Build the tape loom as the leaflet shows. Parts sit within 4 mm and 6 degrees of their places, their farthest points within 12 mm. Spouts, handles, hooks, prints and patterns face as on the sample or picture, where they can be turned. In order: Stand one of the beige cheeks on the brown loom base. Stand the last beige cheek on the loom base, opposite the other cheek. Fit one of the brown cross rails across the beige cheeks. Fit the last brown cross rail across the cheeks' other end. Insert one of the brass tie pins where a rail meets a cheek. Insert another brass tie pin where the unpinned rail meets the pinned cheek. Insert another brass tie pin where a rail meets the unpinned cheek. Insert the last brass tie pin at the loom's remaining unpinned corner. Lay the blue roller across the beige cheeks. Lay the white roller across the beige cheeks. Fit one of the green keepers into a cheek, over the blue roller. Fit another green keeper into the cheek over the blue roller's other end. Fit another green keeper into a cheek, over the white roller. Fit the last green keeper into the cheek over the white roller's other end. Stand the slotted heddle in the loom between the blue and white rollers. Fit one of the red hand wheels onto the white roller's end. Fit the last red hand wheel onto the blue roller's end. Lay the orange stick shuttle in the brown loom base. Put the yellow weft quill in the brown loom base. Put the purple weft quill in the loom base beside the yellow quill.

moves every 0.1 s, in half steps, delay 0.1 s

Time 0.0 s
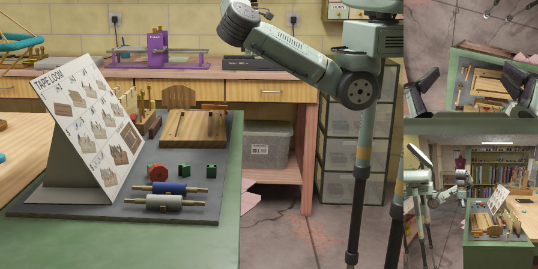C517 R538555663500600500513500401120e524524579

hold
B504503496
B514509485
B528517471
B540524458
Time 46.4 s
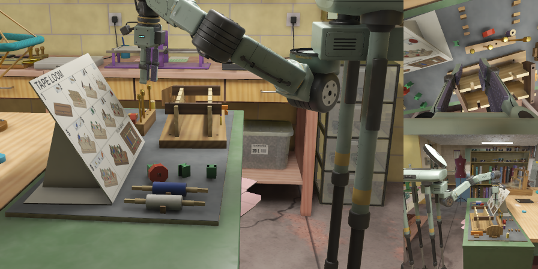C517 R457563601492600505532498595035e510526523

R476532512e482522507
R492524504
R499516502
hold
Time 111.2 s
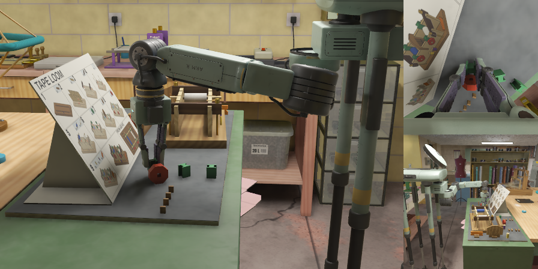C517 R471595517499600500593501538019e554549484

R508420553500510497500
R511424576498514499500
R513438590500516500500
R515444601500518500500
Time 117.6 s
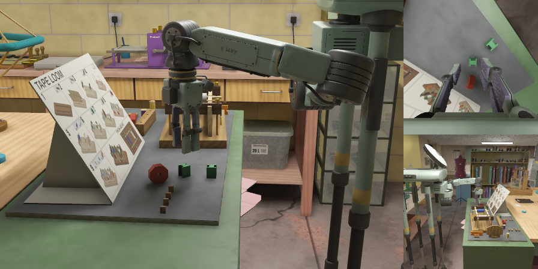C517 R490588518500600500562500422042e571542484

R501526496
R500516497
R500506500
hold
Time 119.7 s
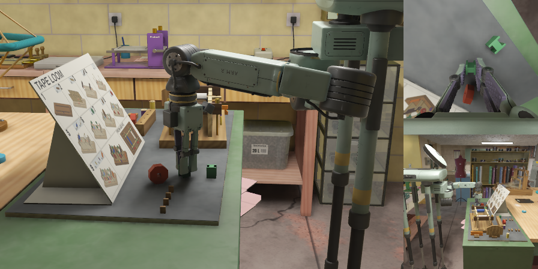C517 R490600517500600499562499421020e572549482

hold
hold
hold
R500498500
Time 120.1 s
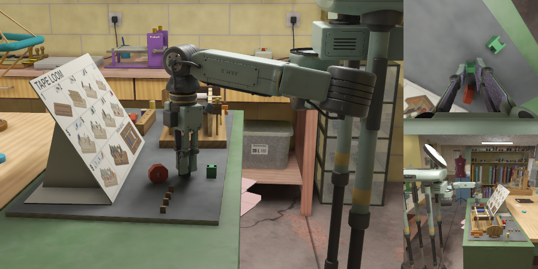C517 R490600517500600499562499421019e572549482

R500486500
R500470503
R502446517502496501500
R508426533500488500500
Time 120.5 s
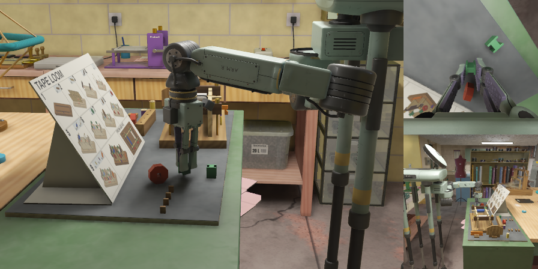C517 R490597517500600499562499421019e572548482

R513422560500478500500
R515432581501470498500e482436521
R520442594501464498500e481432526
R522452598501464498500e470454520
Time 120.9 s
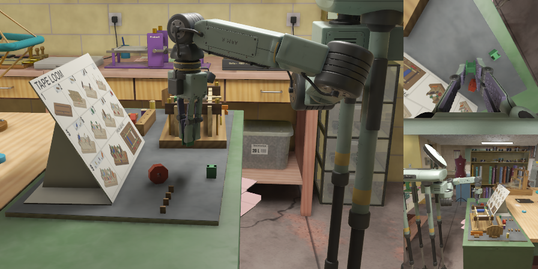C517 R492582529500600499573500431019e570537486

R521456603503464500500e454476515
R520460604503464500500e438492513
R521462606500464500500e425496517
R523462607500464500500e420490523
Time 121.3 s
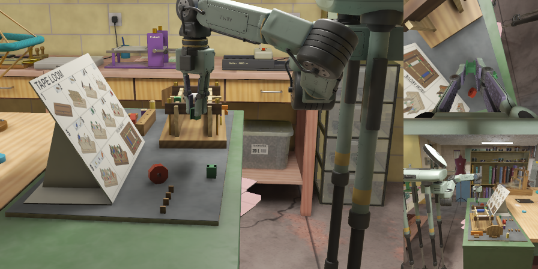C517 R496572550500600499588500453019e561529490

R521464606503462500500e425478534
R522468604503464500500e425474541
R523472607501464498500e420474550
R521482603501466498500e413486553
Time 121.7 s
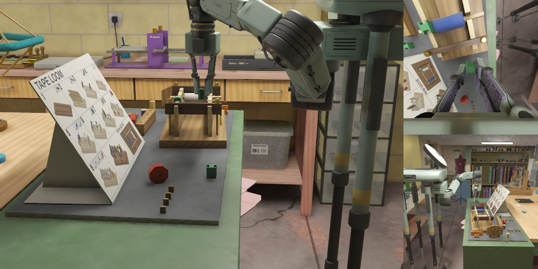C517 R501564572500600499598500478019e544525497

R518500590503474500500e421498549
R513516572502484501500e431508539
R508530543502492501500e446526522
R504536521e467528508
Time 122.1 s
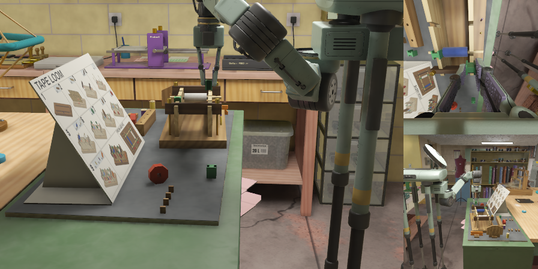C517 R505563591500600499600500497019e528523507

R501528506
R500514500
hold
hold
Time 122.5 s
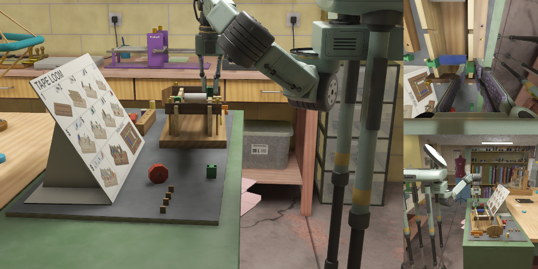C517 R506569594500600500600500498019e524527508

R500502500
hold
R500500500
hold
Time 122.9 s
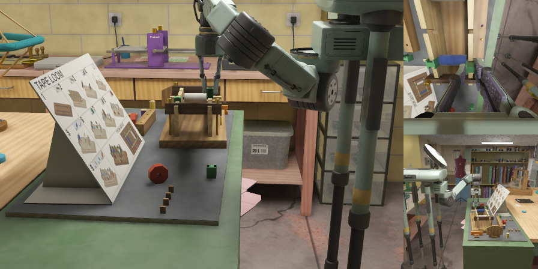C517 R506569594500600500600500498019e524527508

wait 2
R498504499
R498508499
R501512498
R500512500
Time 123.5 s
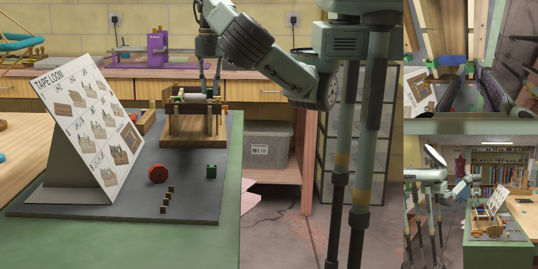C517 R505570594500600500600500498019e524527507

R500512500
R500512500
R500514500
R500516500
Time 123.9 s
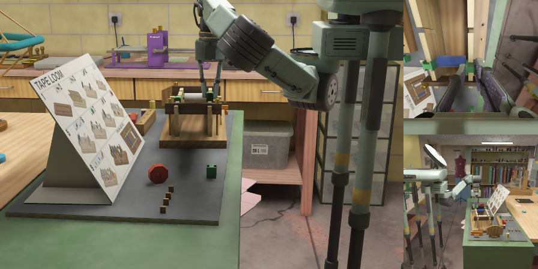C517 R506573594500600500600500498019e524528507

R500518500
R500520500
R500518500
R500514500
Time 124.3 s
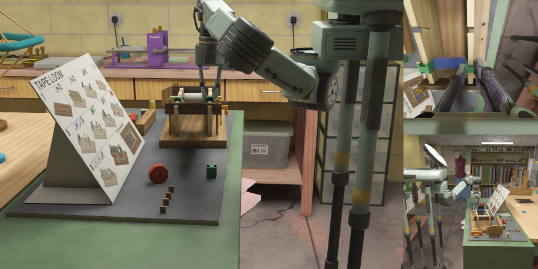C517 R506576594500600500600500498019e523530507

R500514500
hold
hold
R500506500
R500502500500500500513
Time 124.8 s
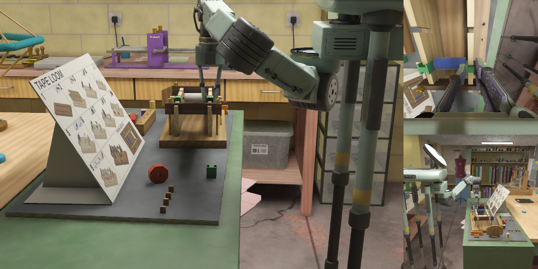C517 R506576594500600500600500498019e523530506

R500500500
hold
hold
R500498500
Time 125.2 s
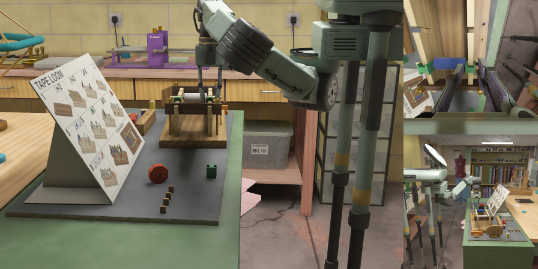C517 R506576594500600500600500498032e523530506

R500488500
R498474499
R491460498
R478454499498502499500
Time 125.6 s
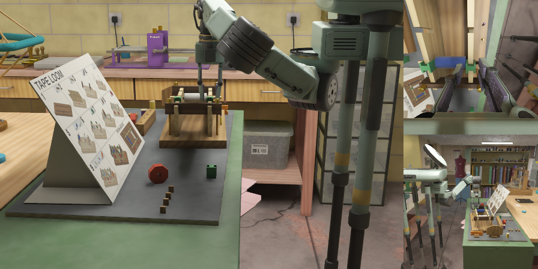C517 R505573594499600500600501498032e524529507

R448460499497504500500
R421474499494506501500
R402486497494506501500
R398496496494508501510
